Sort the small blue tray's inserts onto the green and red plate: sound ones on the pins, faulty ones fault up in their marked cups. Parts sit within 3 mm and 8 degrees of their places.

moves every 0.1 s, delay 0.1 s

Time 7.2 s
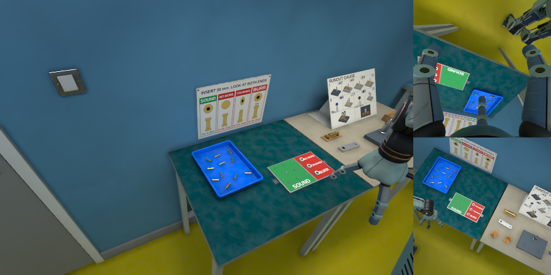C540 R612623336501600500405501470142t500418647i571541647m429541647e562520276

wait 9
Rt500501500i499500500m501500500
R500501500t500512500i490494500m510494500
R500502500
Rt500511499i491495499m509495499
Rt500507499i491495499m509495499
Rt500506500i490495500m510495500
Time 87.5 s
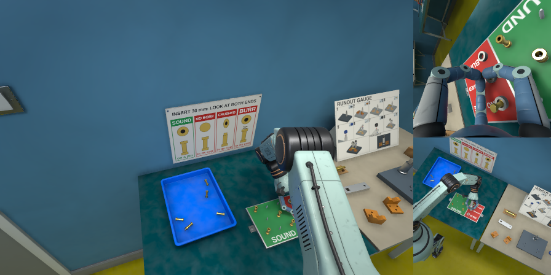C540 R591677355546562436464579551006t500489630i510503632m489503633e555578333

hold
hold
hold
R500503499t500502500i496499498m505500497
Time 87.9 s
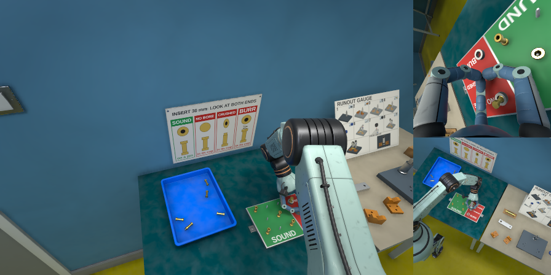C540 R591677356542570442459571557005t500490629i510504632m490503632e556572331

R500503499t500500501i500499500m500499500
Rt500498500i502501500m498501500
Rt500495500i504502500m496502500
Rt500495500i505503500m495503500
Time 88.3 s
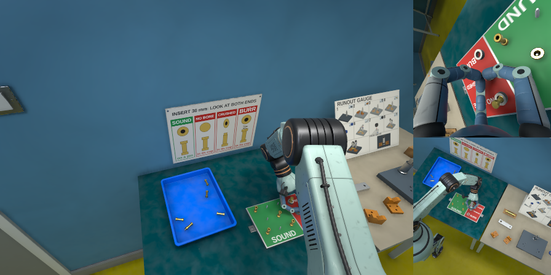C540 R591677356542570442459571557006t500489630i510503632m489503632e556572331

hold
Rt500499501i503503500m497503500
Rt500499501m499503500
Rt500499502
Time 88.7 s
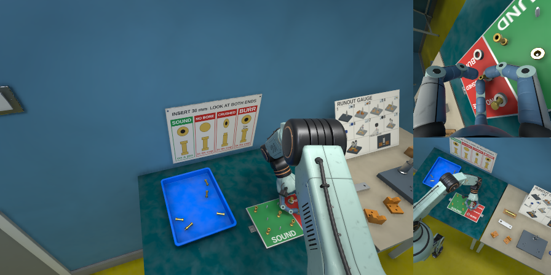C540 R591678355542570442459571557016t500484630i514506632m484506632e556572331

Rt500498502i501501501m500502500
hold
hold
R500494501i500501500
R498486501
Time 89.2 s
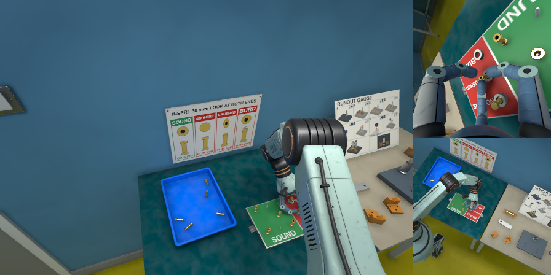C540 R591678355542570442459571557020t500482632i516508633m484509632e556572331

R494479502501500500500
R489474503502501500500t500494500i505503500m495503500
R477471505506505499500t500485502i515509505m485509505
R464472508511510498500t500482509i519511512m481511512
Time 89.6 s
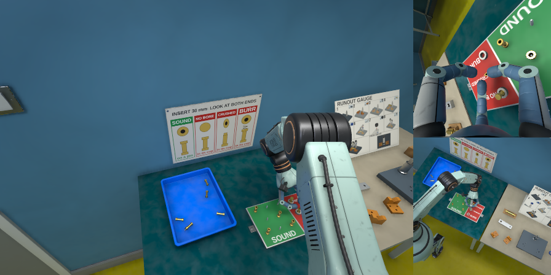C540 R587668357541572444460570560025t500479632i518510633m482510633e553563326

R457477510514512498500t500480514i516509512m485509512
R453482511515514498500t500487511i511506509m489507509
R451487511515515498500m495503504
R450490511515515499500
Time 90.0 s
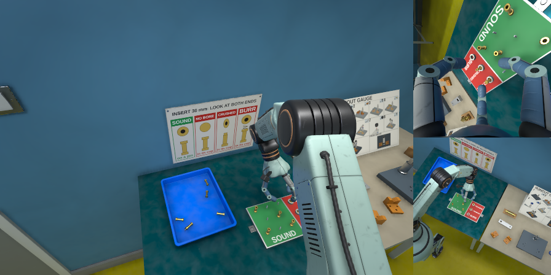C540 R571659361535580452473558577067t500458645i536521645m464520645e547556322

R451493511514515500500
R451495512514516500500
R451497512514516501500
R450499512514516501500
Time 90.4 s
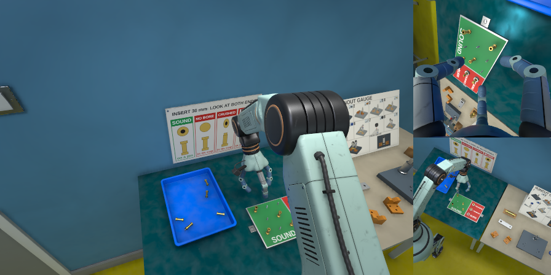C540 R549656366527589464494539592072t500457647i538522647m462522647e539551318

R451501511513517502500
R450503511513517503500
R450505512513517504500
R451507512512518504500
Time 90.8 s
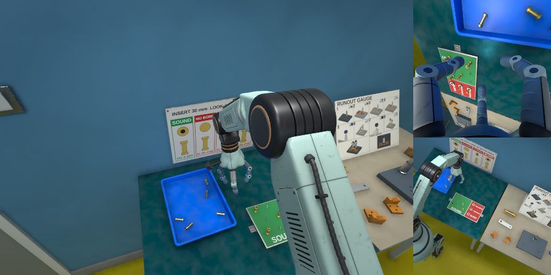C540 R526657372517596477517520596072t500457647i538522647m462522647e532549315

R452510511512518505500
R453513511512518505500
R456517510511518506500
R462521509509516506500
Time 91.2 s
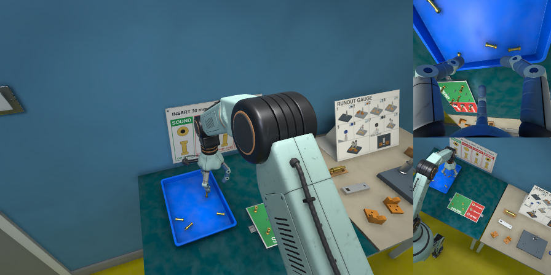C540 R502662378506600493545504589072t500457647i538522647m462522647e523552314

R474523506506510504500
R486522504503504502500
R495513502
R500505500
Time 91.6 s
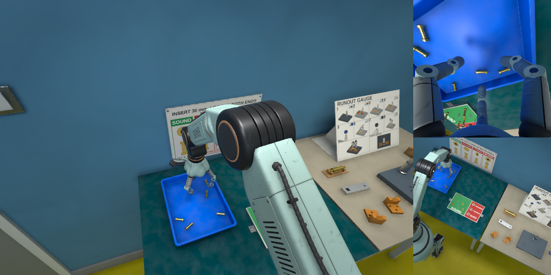C540 R492671380501600499556500583072t500457647i538522647m462522647e520556316

hold
R500500500
R501502500
R505511499
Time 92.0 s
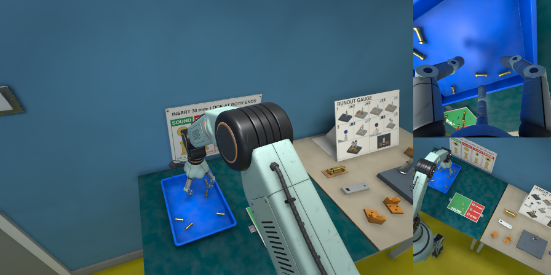C540 R492671380500600500556500583072t500457647i538522647m462522647e520556316

R509519498500501500500
R507520498
R503517499
R501512500
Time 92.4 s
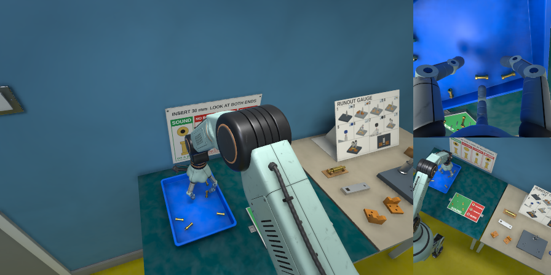C540 R494678380500600500557500582072t500457647i538522647m462522647e520559318

R500509500
R496505500
R492501500
R491501500500500500500i501500500
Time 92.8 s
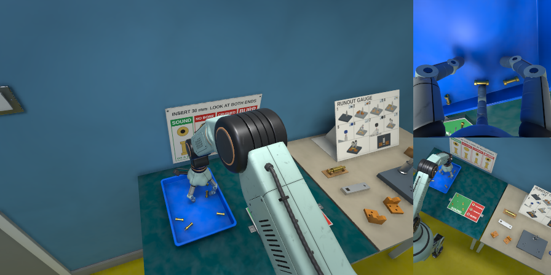C540 R494681380500600500557500582071t500457647i537522647m462522647e519561319

R491501501
R492501501
R494501500
R496501500i502500500
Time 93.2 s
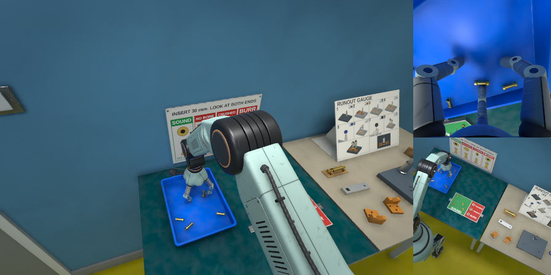C540 R490681380500600500557500582071t500457647i537522646m462522647e517562319

hold
hold
Rm501500500
hold
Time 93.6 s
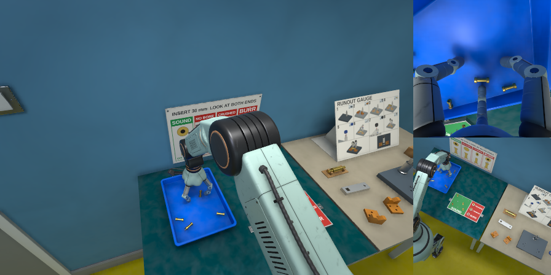C540 R489681380500600500557500582072t500457647i538522646m461522647e517563319

hold
hold
R501494500
R502489500t500504495i495497493m505497493
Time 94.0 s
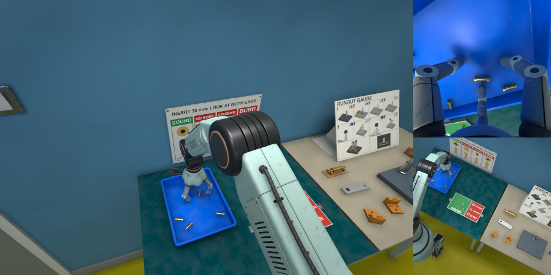C540 R489681380500600500557500582072t500457647i538522646m462522647e517563319

R503491499500497500500t500509492i489494487m510494486
R505495498500494500500t500511487i489494487m510494487
R507497498500492500500t500511490i490495492m509495492
R508497498500491500500t500507494i491495497m509495497
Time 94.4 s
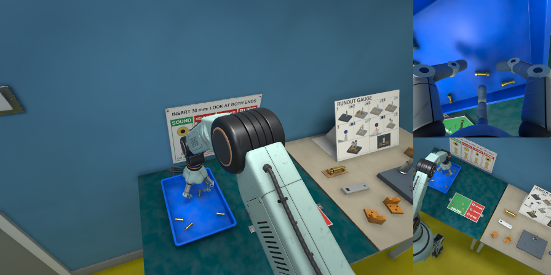C540 R491678379500600500553500585051t500465638i529516635m471517635e518560318

R507496498500491500500t500504498i489494499m511494499
R507496498500491500500t500503500i496497500m506496500
R507496498500491500500t500505500i496497500m504497500
R507496497500490500500t500506500i497498500m503498500
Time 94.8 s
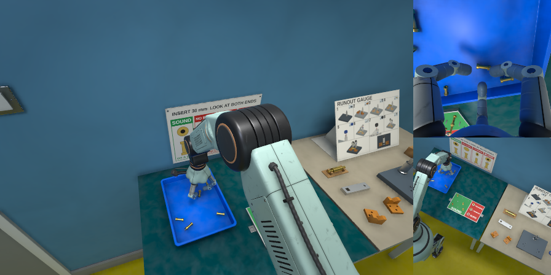C540 R494676379500600500541500591031t500473633i518511632m482511633e520557317

R507495497500490500500t500505500
R507495498500491500500t500504500
R507497498499491500500t500502500
R506498498499492500500t500502498i495498498m504498498
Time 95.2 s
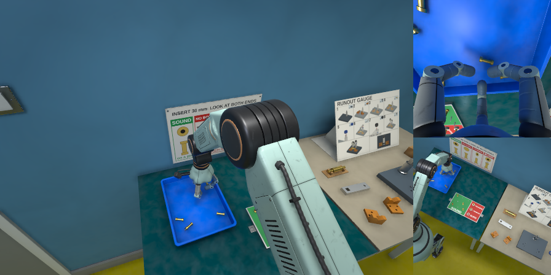C540 R497674377500600501527499596022t500479633i516509632m484509632e522555316

R506498498500494500500t500502500i500501500m500501500
R505498498500495500500t500503499i497498498m504498498
R503499499500497500500t500501501i502501501m498501501
hold
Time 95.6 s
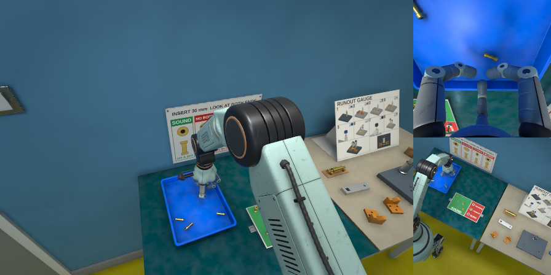C540 R500673377500600500517500599017t500482632i514508631m487508631e524553315

hold
hold
R496505500499498500500
R493511500499497500500
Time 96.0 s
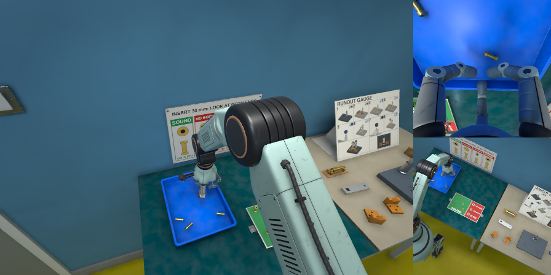C540 R500674377500600500516500599020t500482633i515509632m485509632e523554316

R492513500499496500500
R492512500499496500500
R492512500498496500500
R493513500498497500500
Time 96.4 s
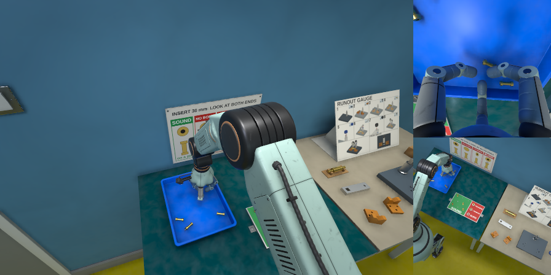C540 R497678376500600498511502599020t500482633i515509632m484509632e521557317

R494513500
R495512500500499501500t500505500i496497500m504498500
R497508500
R499506500t500505500i496497500m504497500
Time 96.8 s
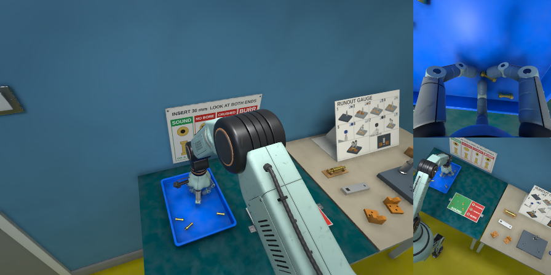C540 R494684376500600496507504600016t500484633i514508633m486508633e519563320

Rt500505500i495498500m504497500
Rt500504500i496498500m504498500
Rt500505500i500501500m500501500
Rt500501498i497499498m503499498
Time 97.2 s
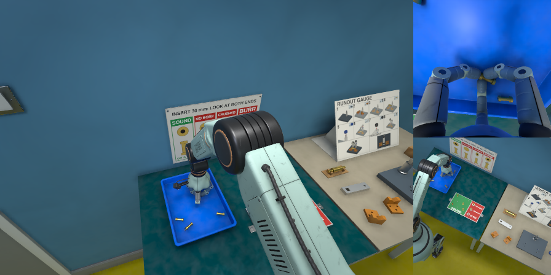C540 R494685377499600497507503600007t500489633i510506633m489506633e519563320

Rt500503496i494496495m506496495
Rt500505495i491494493m509494493
R500500500m508495494
R501494499i492496495
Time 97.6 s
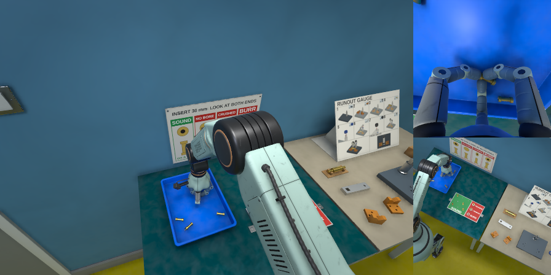C540 R494685376499600497507503600005t500489632i509505631m490505631e519563320

R502488499m507497496
R505482498498500499500i493496496
R509478496496499498500
R515476493492497498500
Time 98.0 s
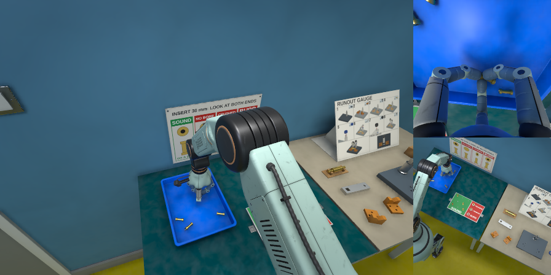C540 R495679376500600495507505600005t500490632i509505631m491505631e520560319

R522476489488496497500
R530478486485496496500
R536480483483495496500
R542483480481495496500
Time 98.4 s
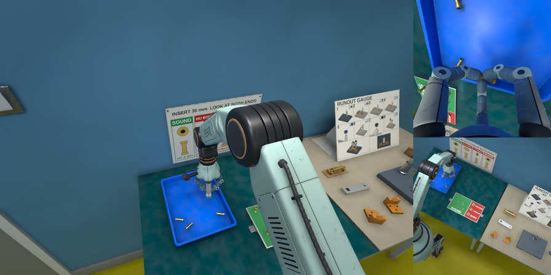C540 R506669370506597477502523597005t500490632i509505632m491505631e524556318

R545486478479495496500
R547490477478494496500
R548494477478494497500
R548497477477495497500
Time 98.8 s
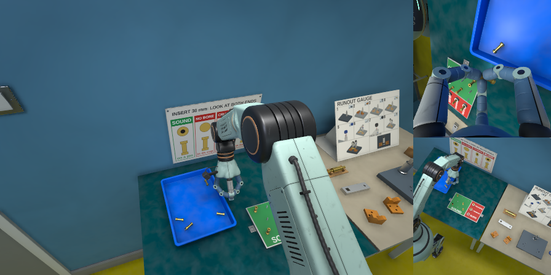C540 R529663358514584447496554584005t500490632i509505632m491505631e533559322

R549500476477495497500
R549503476477495497500
R549505476477495498500
R546508477478496498500
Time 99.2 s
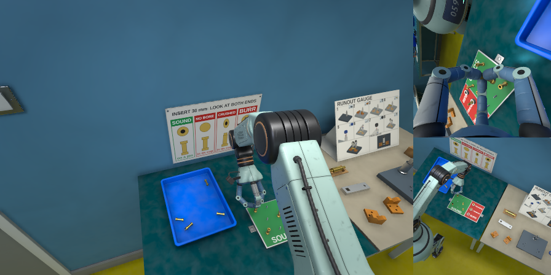C540 R547663348520565426493576565005t500490632i509505632m491505631e539565327

R543511479478496498500i493495495
R535514483480497499500
R528516486483498499500
R519516490488498499500
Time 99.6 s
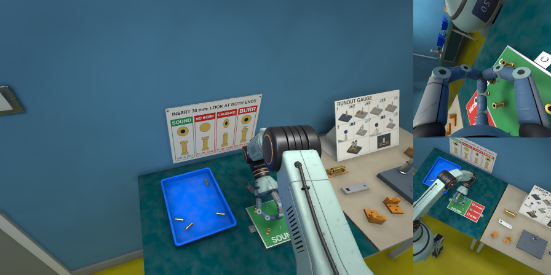C540 R564667339524539411492592539005t500490632i509505632m491505631e547579333

R511515494493498499500
R505510497
hold
hold
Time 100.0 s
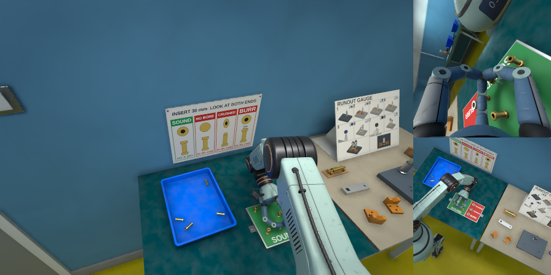C540 R569672337526531409492595530005t500490632i509505631m491505631e549588335

hold
R500501501
R500503502
R500505502
R500505501
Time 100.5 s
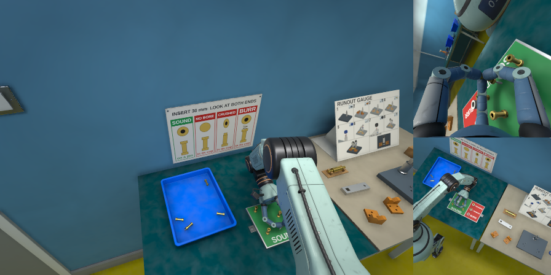C540 R569673337526531409492595530005t500490632i509505631m491505631e549590336

R500504499
R500504499
hold
hold
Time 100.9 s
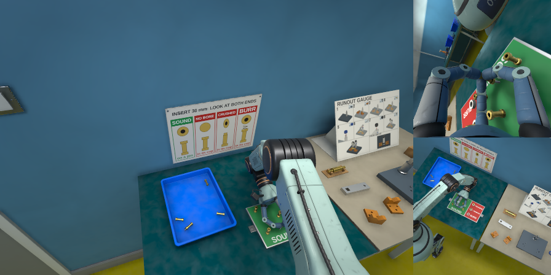C540 R569674337526531409492595530005t500488633i509503631m491504631e549590336

hold
R500499500
R500497500i494497496m506498497
R500497500
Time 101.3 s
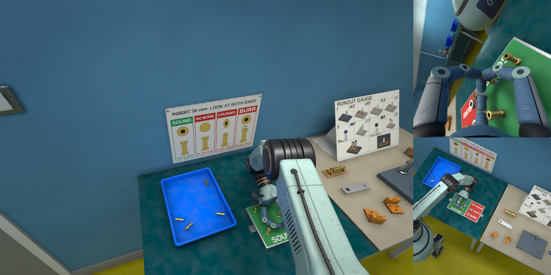C540 R569674337526531409492595530005t500488632i509504631m491504631e549590336

hold
hold
R500501500
R500503500
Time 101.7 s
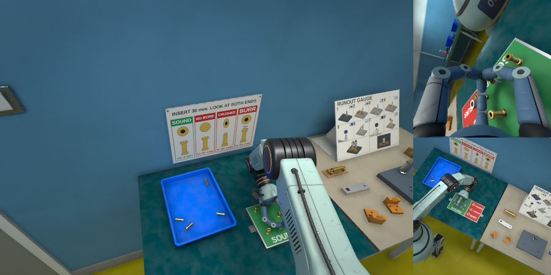C540 R569673337526531409492595530005t500489632i509504631m491505631e549589336

R500504500i494495495m506496496
R500504499
R500503499
R500502500
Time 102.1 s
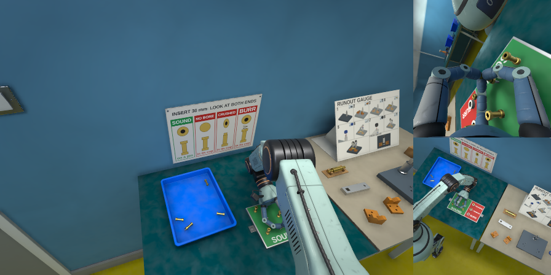C540 R569675337526531409492595530005t500489632i509504631m491504631e549591336

hold
hold
hold
R500499502
R499499504500501501500
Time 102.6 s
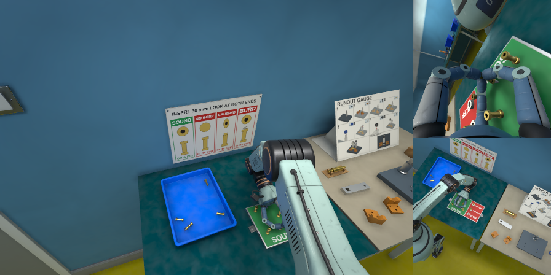C540 R569675337526531409492595530005t500489632i509504631m491504631e549591336

R499500505502501502500
R499501505506500502500
R499502503514500503500
R500504501521500506500m507495494
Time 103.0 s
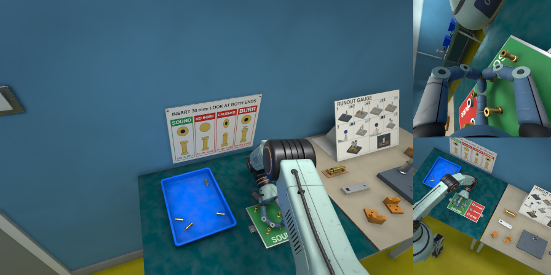C540 R569675339525535410490594534006t500489632i510504633m490505633e550590336

R500504499526500508500
R500504499528500508500
R500504499519500505500i492499495m508497493
hold
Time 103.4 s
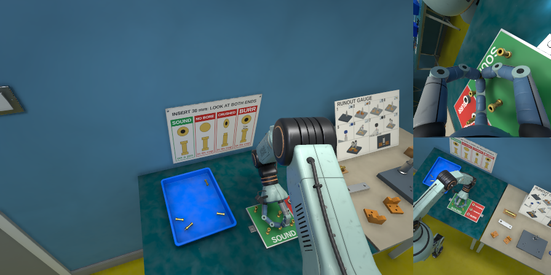C540 R568677340520569430481573566007t500488631i510501632m489503632e551566328

hold
hold
Rt500504499i493498496m507498496
Rt500501500i498499499m502499499
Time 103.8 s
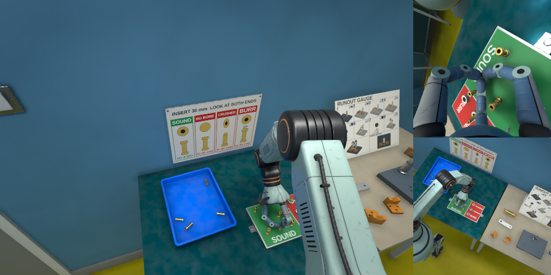C540 R568677339519571432481571568006t500489630i510503632m489504632e551565328

Rt500499500i501500500m499500500
Rt500496500i503502500m497502500
R501502499t500495500i504503500m496503500
hold
Ri504503500m497502500
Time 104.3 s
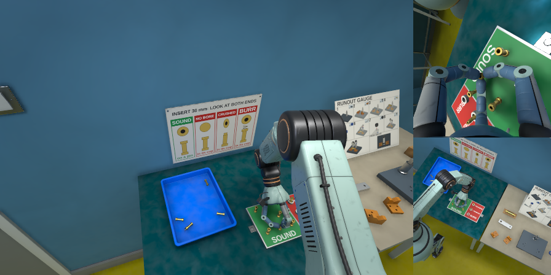C540 R568678339519571432481571568013t500485631i513505632m486506632e551565328

Rt500499501
Rt500499501i501502500m499502500
Rt500499502
Rt500499501i500502500
hold
